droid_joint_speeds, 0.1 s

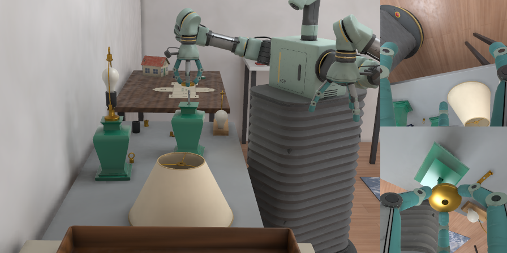R joints 105 39 -81 103 -122 131 -40, 466 -185 1023, 0 0 -100, -51 -86 0, 47, tips 0 -29 146, 29 16 146, -28 16 146. L joints 122 86 -87 122 -140 162 47, 289 438 1037, 0 0 -100, 22 97 0, 142, tips 0 82 147, 71 -41 147, -71 -41 147. Torso joints 278. Base. Camera 1379 1426 1421, -47 -83 -30, -87 50 1

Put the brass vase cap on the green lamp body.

[0.00, -0.02, 0.00, -0.01, 0.00, -0.01, 0.02, 0.77, 0.000, 0.000, 0.000, 0.000, 0.000, 0.000, 0.000, 0.000, 0.000, 0.00, 0.00, 0.00, 0.00, 0.00, 0.00, 0.00, 0.00, 0.000, 0.000, 0.000, 0.000, 0.000, 0.000, 0.000, 0.000, 0.000, 0.000, 0.000, 0.000, 0.00]
